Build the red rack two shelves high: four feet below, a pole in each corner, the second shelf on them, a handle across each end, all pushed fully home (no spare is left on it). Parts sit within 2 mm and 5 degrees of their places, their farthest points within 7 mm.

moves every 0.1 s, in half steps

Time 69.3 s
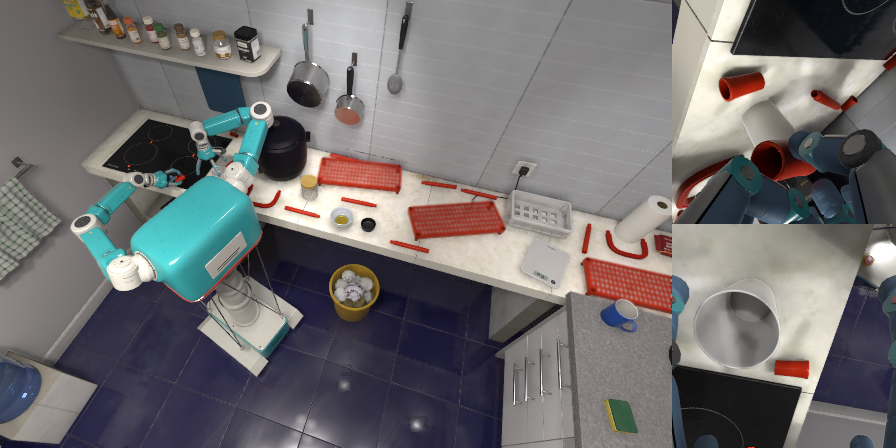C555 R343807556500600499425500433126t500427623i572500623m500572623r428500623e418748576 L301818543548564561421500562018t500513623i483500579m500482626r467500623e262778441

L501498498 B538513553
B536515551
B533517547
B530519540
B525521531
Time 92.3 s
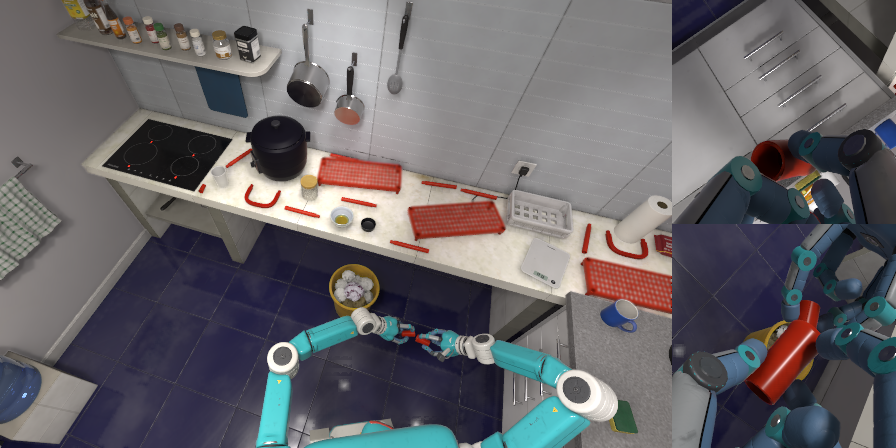C555 R583807345437570534531483593018t500477628i533500623m500508623r517500579e646718286 L566818355577564503497500600018t500513623i483500579m500482626r467500623e461778319

R498496499 B498494488
B502494486
B507493481
B513492475
B518491471
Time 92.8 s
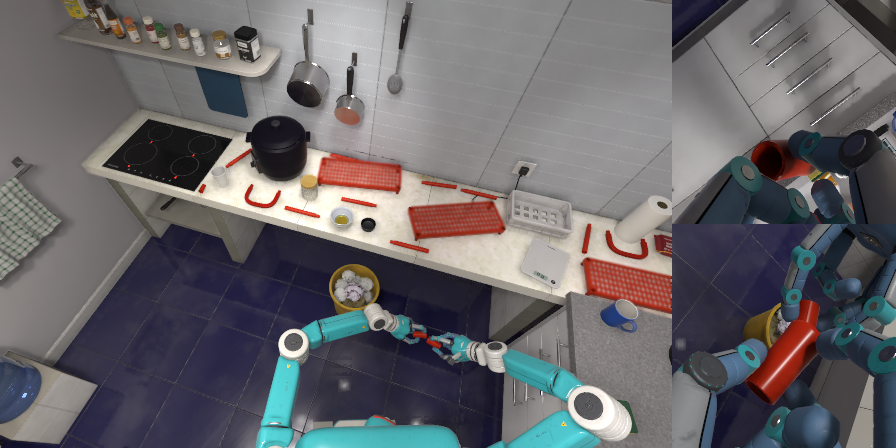C555 R594807343441569541542483589018t500477628i533500623m500508623r517500579e649718278 L579817355577564494509499600018t500513623i483500579m500482626r467500623e468778329

R501500503 L501500503 B522490467
Re507506498 B525489461
B527487456
B530485451
R501498498 L501498498 B532483446
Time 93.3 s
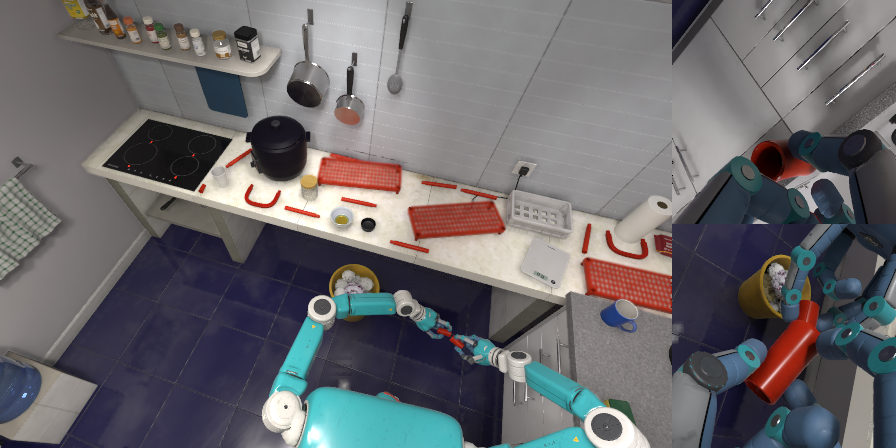C555 R616807342453570554562483576018t500477628i533500623m500508623r517500579e654719266 L603817357573563475532500595018t500513623i483500579m500482626r467500623e489778358

B533482444
L503498499 B533480444
B533477447
B532475449
B530473453
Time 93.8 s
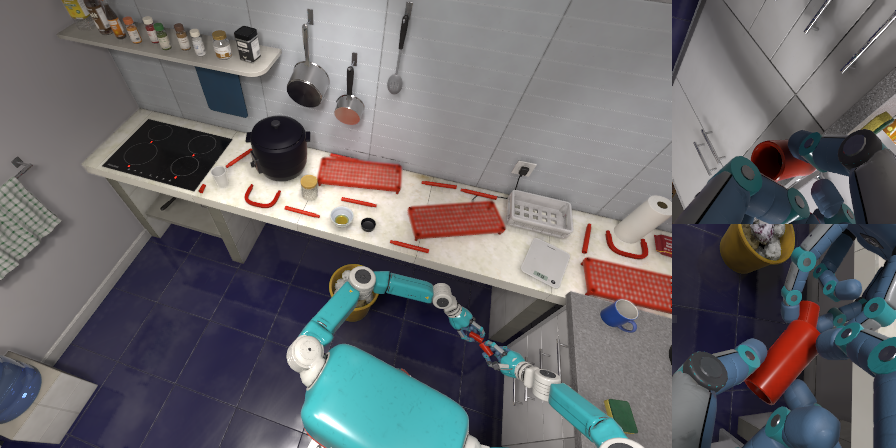C555 R640807335470570565581483556018t500477628i533500623m500508623r517500579e655719250 L632818353563564456558500582018t500513623i483500579m500482626r467500623e523778385

B528471460
B526469469
B523467477
R500498500 B520466486
L498496499 B517465496
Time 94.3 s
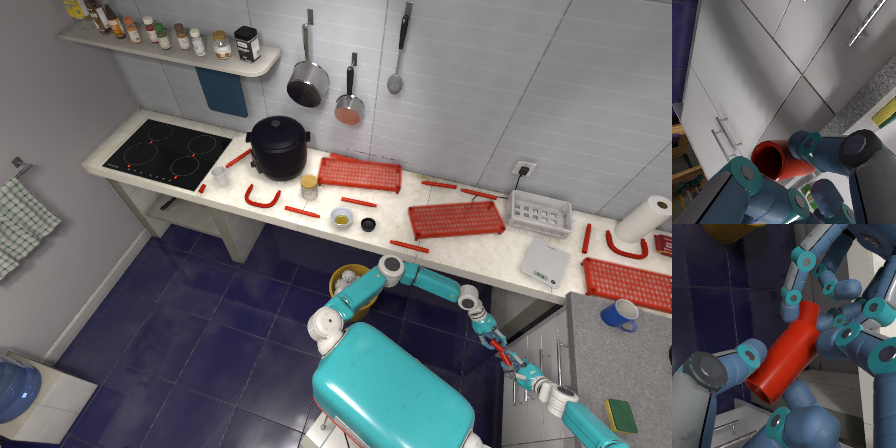C555 R653807327482570569590483541018t500477628i533500623m500508623r517500579e653719240 L648818346554564445571500570018t500513623i483500579m500482626r467500623e549778397

B512464507
L498496499 B509463517
R496496499 L496496499 B514463518
B525464516
B537465521
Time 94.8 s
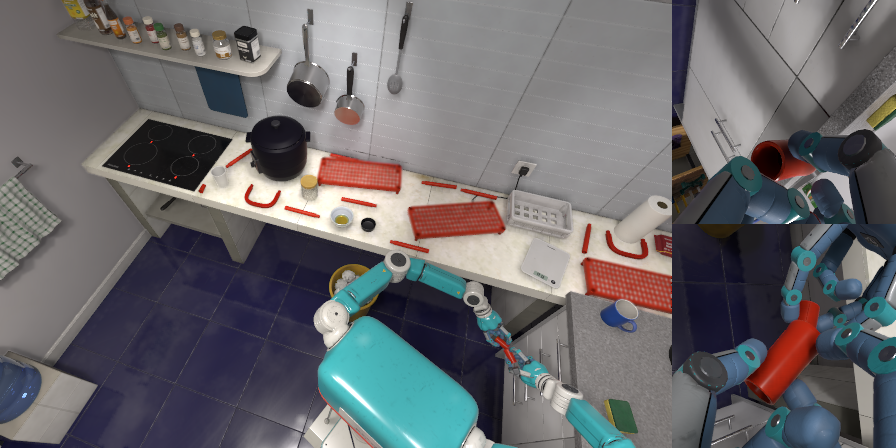C555 R658807331483569570590483539018t500477628i533500623m500508623r517500579e656719243 L654817350554564445572499569018t500513623i483500579m500482626r467500623e556778403

B548466523
B556467525
B562468526
B565469527
L499498502 B566471529
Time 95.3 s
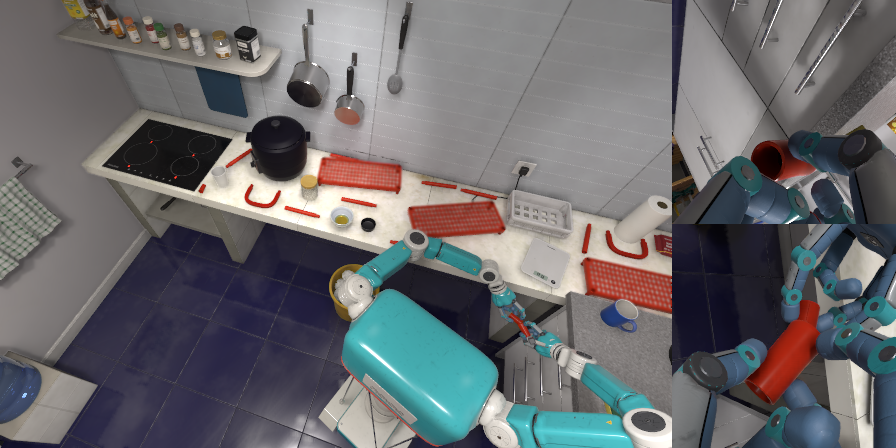C555 R679807355483570570590483539018t500477628i533500623m500508623r517500579e675719265 L674818374554564445572500569018t500513623i483500579m500482626r467500623e575778425

B564472530
B559473530
B551474530
B541475529
B529475528
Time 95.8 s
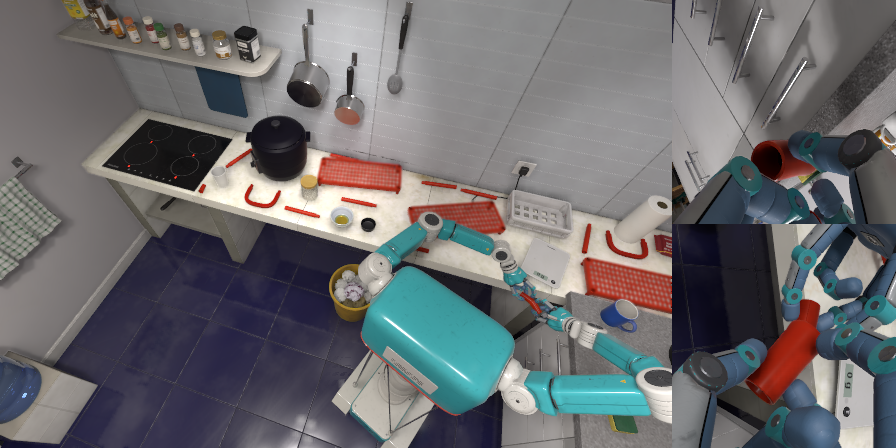C555 R695808375482570569590483540018t500477628i533500623m500508623r517500579e693719286 L690818394554564445571500570018t500513623i483500579m500482626r467500623e592778446

B516475528
hold
hold
hold
L501498496
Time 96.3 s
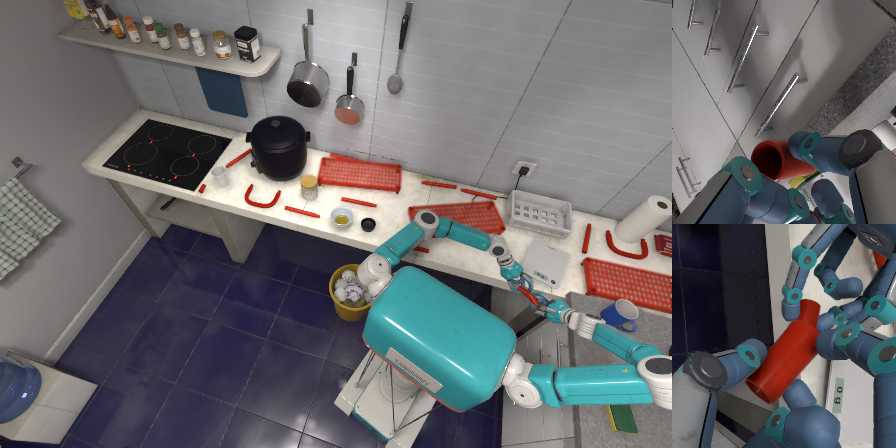C555 R694807381479570569588483545018t500477628i533500623m500508623r517500579e698719294 L689818400557564448568500573018t500513623i483500579m500482626r467500623e589778448

hold
R498496499
hold
hold
hold
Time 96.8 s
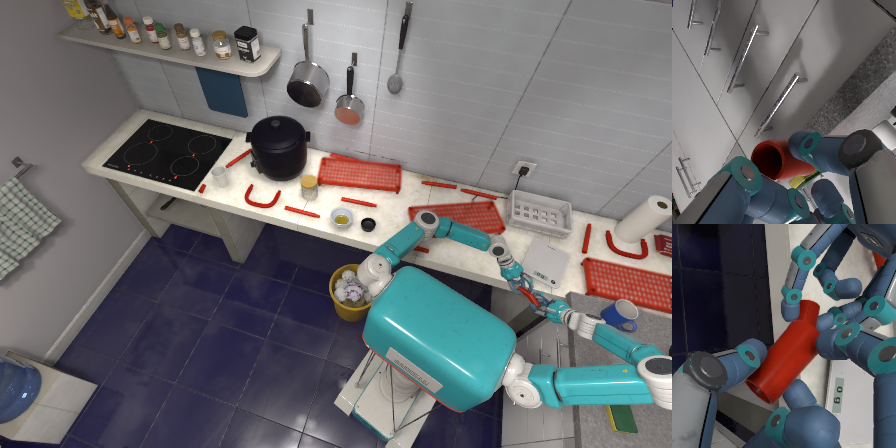C555 R694807381479570569588483545018t500477628i533500623m500508623r517500579e698719294 L689818400557564448568500573018t500513623i483500579m500482626r467500623e589778448

L494496506503502499500 B500500500
L484494516508502496500
L469488523513506492500
L462490548520508490500
R501500504 L452492564525510488500
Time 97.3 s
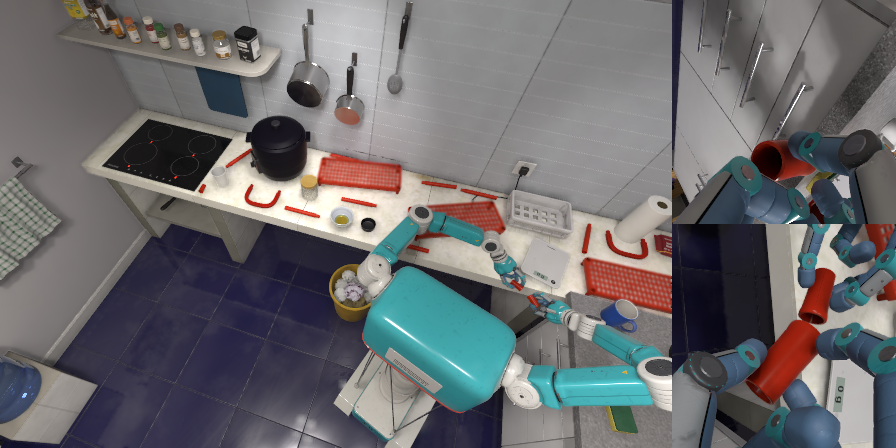C555 R694807381479570569588483544018t500477628i533500623m500508623r517500579e697719293 L682816408559566453571486569018t500513623i483500579m500481626r467500623e583776453

L444484565528512486500
L440482564530514487500
L439484566532514488500
R501498498 L440490570531514490500
L440492570531516490500
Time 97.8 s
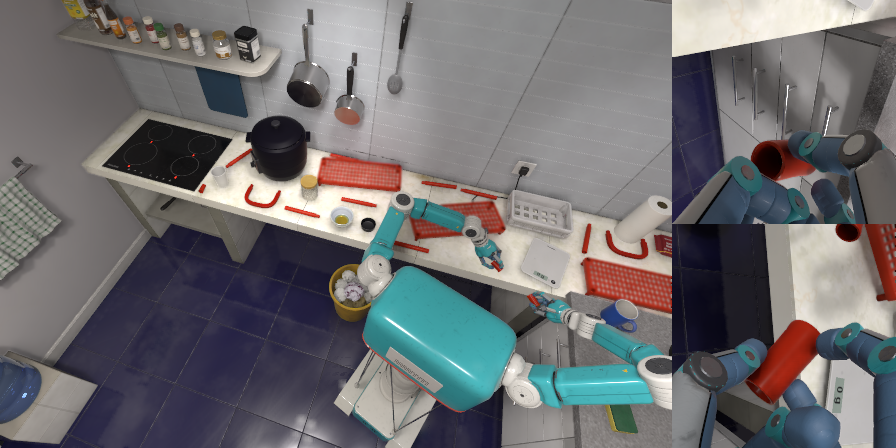C555 R694807381479570569588483545018t500477628i533500623m500508623r517500579e698719294 L668813426562570465575461554018t500513623i483500579m500481626r467500623e565769464

R499496497 L439492572531516490500
L437492573533516490500
L436496575532516492500
L436496575532514494500
L436498575532514494500
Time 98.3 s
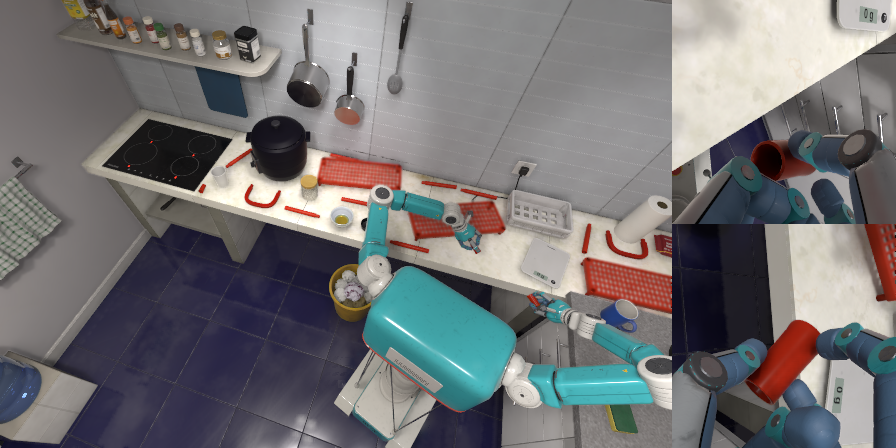C555 R694807381479570569588483545018t500477628i533500623m500508623r517500579e698719294 L649813450564574479577440524018t500513623i483500579m500481626r467500623e545766470

L437496573532516494500
L437498573533516497500
L436498575533516497500e435488499
L438496576533516497500e438488496
L436496575532518498500e443490493
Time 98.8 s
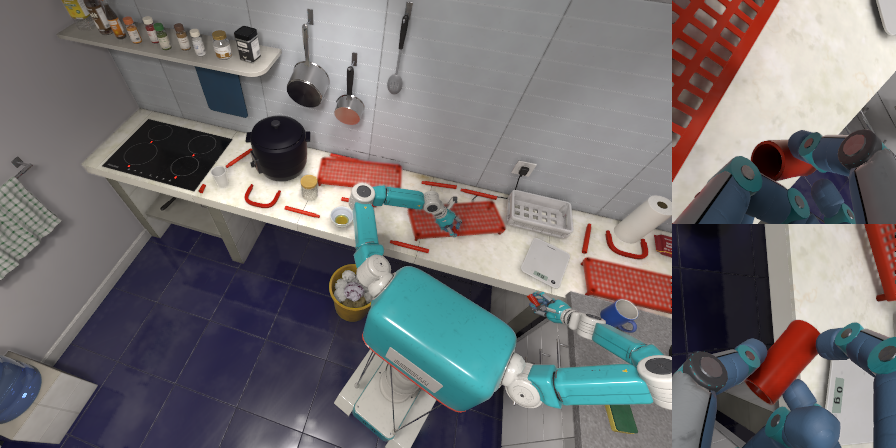C555 R694807381479570569588483545018t500477628i533500623m500508623r517500579e698719294 L632813471565576493575435493018t500513623i483500579m500481626r467500623e526764470

L436498575532518498500
L438498576532516498500
L438498574534516501500
L437496573533516503500
L436496575533516503500
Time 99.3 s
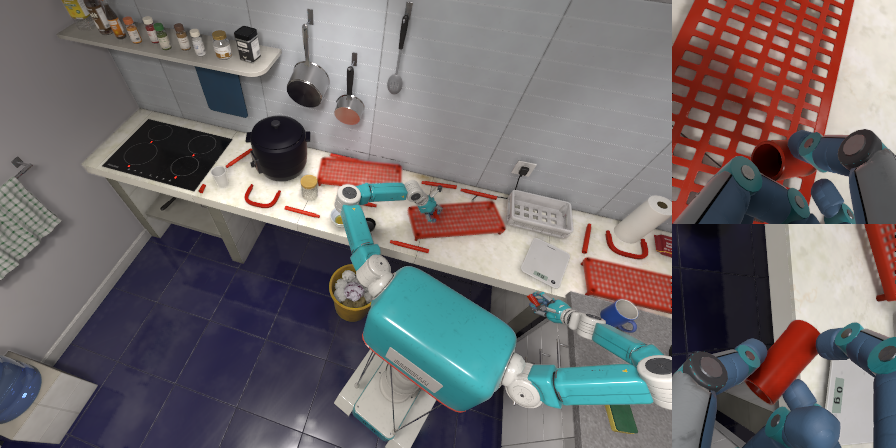C555 R694807381479570569588483545018t500477628i533500623m500508623r517500579e698719294 L616813491564576506573441465018t500513623i483500579m500481626r467500623e512763467

L435498577533516503500
L438500576534516505500
L441502573534516505500
L440510570533518507500
L440520568532518507500
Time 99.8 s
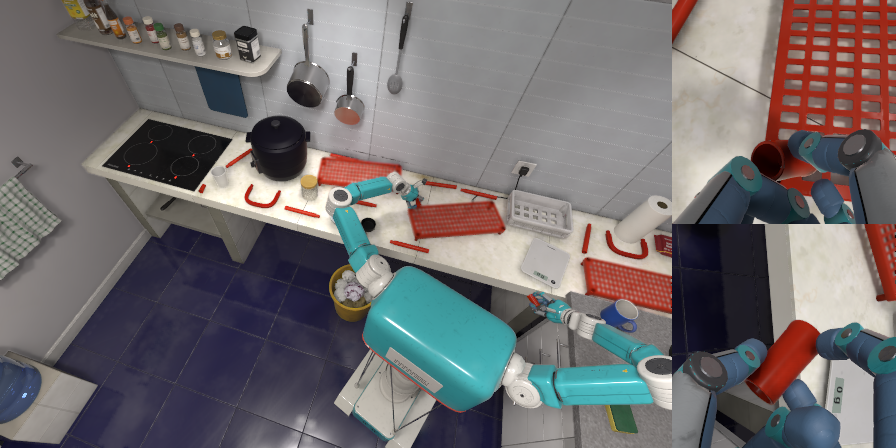C555 R694807381479570569588483545018t500477628i533500623m500508623r517500579e698719294 L599814512563575520568460438018t500513623i483500579m500481626r467500623e503764464

L443528567533516507500
L446532564533514509500e490514499
L449534563532516511500e496514499
L449538563532516511500
L453540558528514510500
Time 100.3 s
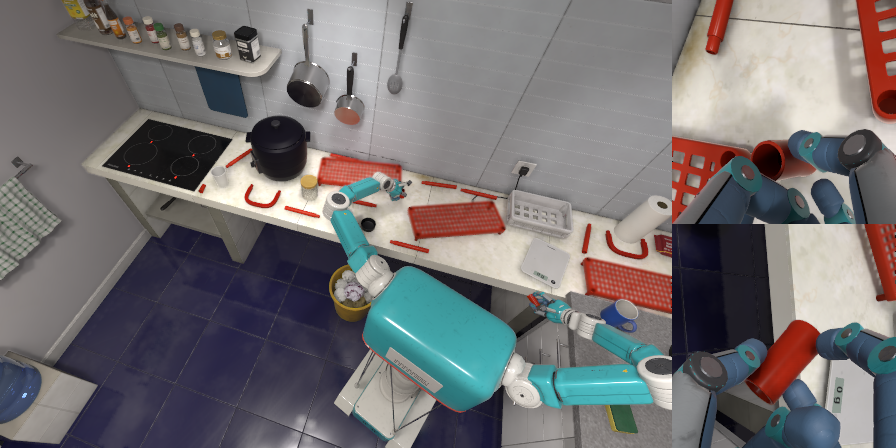C555 R694807381479570569588483545018t500477628i533500623m500508623r517500579e698719294 L583825533560572535558490419018t500513623i483500579m500481626r467500623e501769464

L458542549526512511500
L469542536520508509500
L480540523513506506500
L487532513
L496520505502500501500
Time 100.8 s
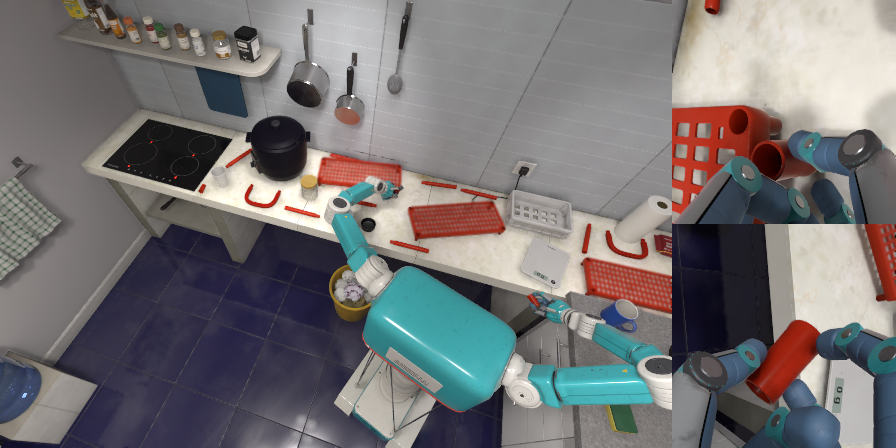C555 R694807381479570569588483545018t500477628i533500623m500508623r517500579e698719294 L576836540558571540554504416018t500513623i483500579m500481626r467500623e502777464

L500506500
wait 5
L500496500
hold
hold
hold
